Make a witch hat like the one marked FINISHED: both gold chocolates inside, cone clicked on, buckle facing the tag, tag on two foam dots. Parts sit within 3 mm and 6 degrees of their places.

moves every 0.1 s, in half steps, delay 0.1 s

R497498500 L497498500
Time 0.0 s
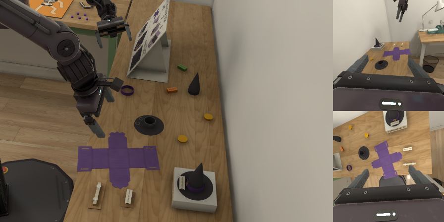C539 R483669445533591525491529405110e405558407 L476682575529516406407526476110e393617649

L497498498502498501500
L495498491505494504500
L491500483509490507500
L490500477513486510500
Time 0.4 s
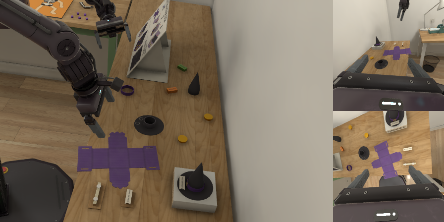C539 R483669445533591525491529405110e405558407 L475682573531519407407525474110e392616649

L488502470514482514500
L486504466518478517500
L486506466518478517500
L486508466516478518500
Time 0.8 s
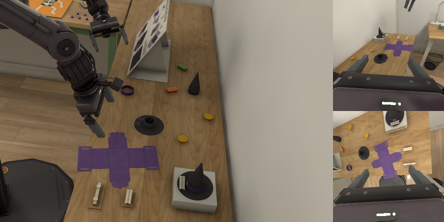C539 R483669445533591525491529405110e405558407 L473683566541534415409519463110e387613651

L488508467515476520500
L488510467515476520500
L487512469515478520500
L487512469513478518500
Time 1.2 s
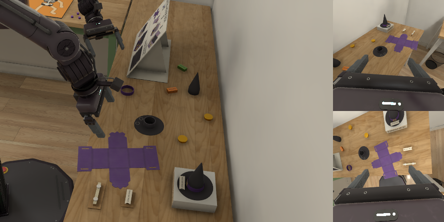C539 R483669445533591525491529405110e405558407 L471685559549550428415510449110e386613651

L487514469512476520500
L487516469512476520500
L488516473511478519500
L490514477510480516500
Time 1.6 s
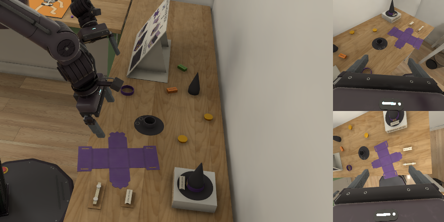C539 R483669445533591525491529405110e405558407 L468688552552563442424503435110e390615650

L491510483508484512500
L493506487504488508500
L495504493501494506500
hold
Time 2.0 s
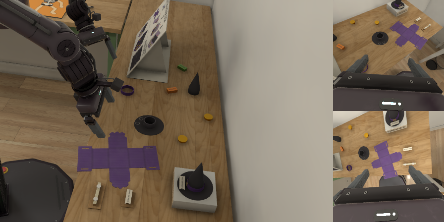C539 R483669445533591525491529405110e405558407 L467691548552570451431500427110e396619647

hold
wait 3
L496498502
hold
hold
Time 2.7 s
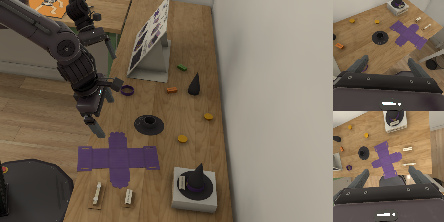C539 R483669445533591525491529405110e405558407 L467691548551571451431500427110e397619647

hold
B503502500
B512507500
L498500503 B524514500
B534521501
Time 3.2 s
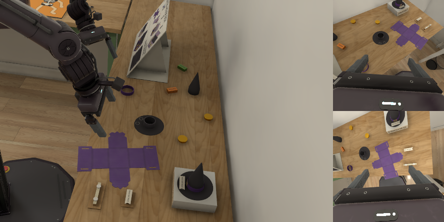C539 R485669447533591525491529405110e407558408 L468690550552571452431501427110e398619649

B541526501
B545528501
B546528500
B542526500
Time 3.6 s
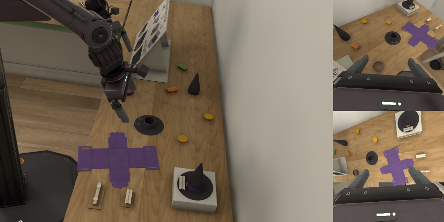C539 R500669466533591524491529405110e420558424 L484691569551571451432500427110e411619664

B536523500
B528517501
B517510500
B506504500
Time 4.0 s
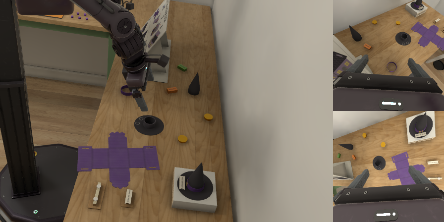C539 R512669479533591524491529405110e432558439 L495691582551571451432500427110e423619679

hold
hold
hold
hold
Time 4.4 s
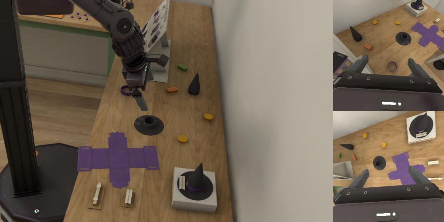C539 R511669478533591525491529405110e433558440 L494691581552571452432500427110e424619681

hold
hold
hold
hold
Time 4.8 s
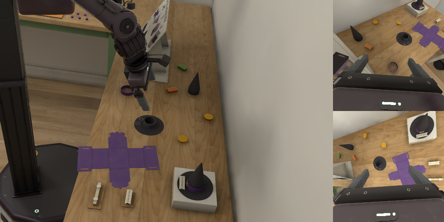C539 R512670479533591525491529405110e434558440 L495691582552571451432500427110e425619681

hold
R510508500497500498460
R527522498497500495460
R541536500493498492460
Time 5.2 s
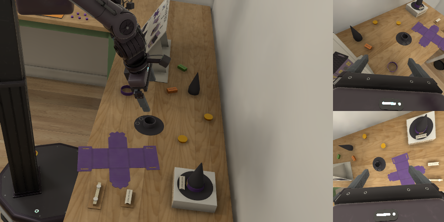C539 R513671479534591523492528404110e435559439 L495691582552571452432500427110e425619681

R552546498490498490460
R557558505488498486463
R557566512487498484500
R553572520487498484500
